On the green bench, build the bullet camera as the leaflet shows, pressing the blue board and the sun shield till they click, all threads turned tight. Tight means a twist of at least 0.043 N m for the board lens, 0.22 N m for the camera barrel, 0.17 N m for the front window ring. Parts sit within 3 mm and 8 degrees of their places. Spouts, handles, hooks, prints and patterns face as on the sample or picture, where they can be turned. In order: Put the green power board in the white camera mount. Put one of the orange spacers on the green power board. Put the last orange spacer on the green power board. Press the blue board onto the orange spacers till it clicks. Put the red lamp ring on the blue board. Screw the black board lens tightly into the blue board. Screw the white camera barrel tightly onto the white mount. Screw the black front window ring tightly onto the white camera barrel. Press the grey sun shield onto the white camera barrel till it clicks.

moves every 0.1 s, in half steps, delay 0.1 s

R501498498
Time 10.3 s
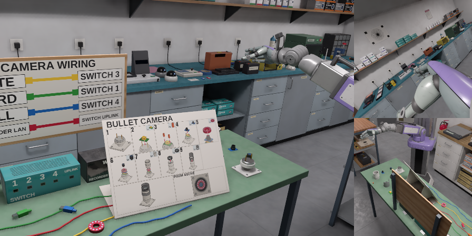C520 R579551595410531530528489595093t515490622i521603619m504605623r487605619l472601598e634551537

R501494498
R501482498e500484500
R502466501e502466501
R502448501e500450503
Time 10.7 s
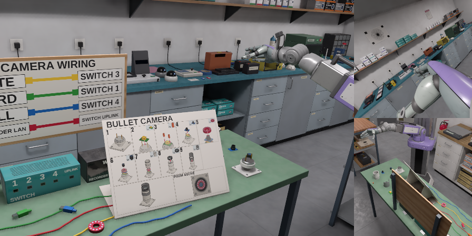C520 R579549595410531530528489595093t515490622i521603619m504605623r487605619l472601598e634550537

R502440501e500442503
R501436498e500440500
R501450498e500452500
R501454498e500456500
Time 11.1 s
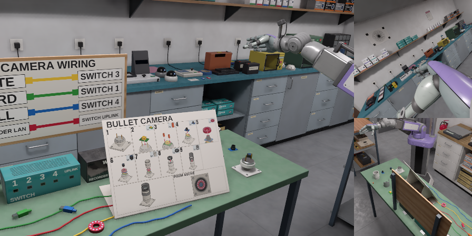C520 R579538595410531530528489596093t515490622i521603619m504605623r487605619l472601598e634540537

R503454500e500454500
R503448500e500450500
R503452500e500454500
R500462500e499462502
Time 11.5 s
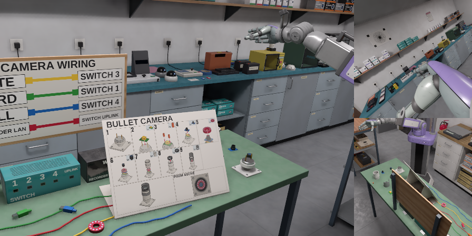C520 R579529595410531530528489595093t515490622i521603619m504605623r487605619l472601598e634530537

R500480500
hold
hold
hold
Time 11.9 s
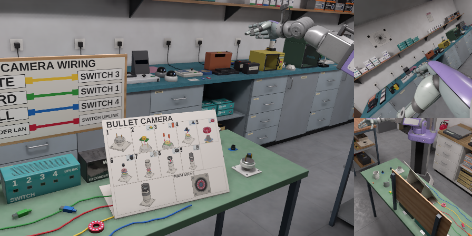C520 R579526595410531530528489595093t515490622i521603619m504605623r487605619l472601598e634526537

hold
hold
R495502496501498496500
R478516486504494480500
R448538469509488458500
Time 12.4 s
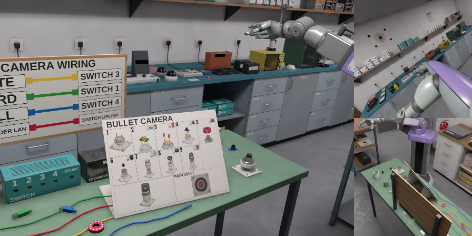C520 R578527595410532529527488596093t515490622i521603619m504605623r487605619l472601598e634526537

R421560451513480435500
R404576431518470418500
R400584414522462406500
R409582406524456407500
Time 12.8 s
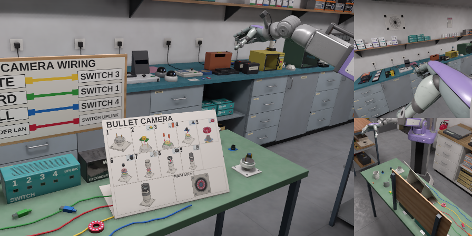C520 R563540585428566522504472596093t515490622i521603619m504605623r487605619l472602598e622525534

R425570407522456413500
R447552423517462431500
R467534446512472452500
R487516473505486475500
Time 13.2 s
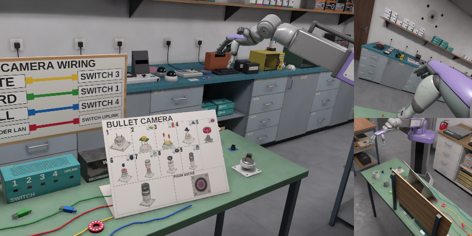C520 R551554568466592519463468587093t515490622i521603619m504605623r487605619l472602598e603525525

hold
hold
hold
hold
hold
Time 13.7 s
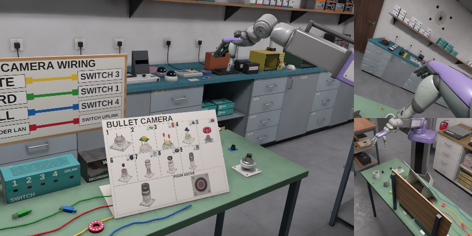C520 R550555566472594519457470585093t515490622i521603619m504605623r487605619l472602598e600525523

R504496501
hold
hold
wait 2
B500496504
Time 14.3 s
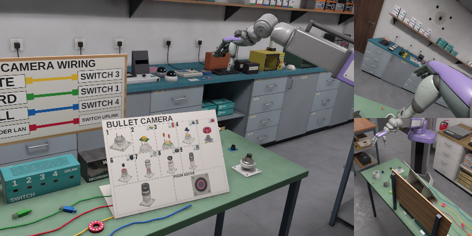C520 R550555566472594519457470585093t515490622i521603619m504605623r487605619l472602598e600524523

B499491509
B498484515
B497478521
B497473527
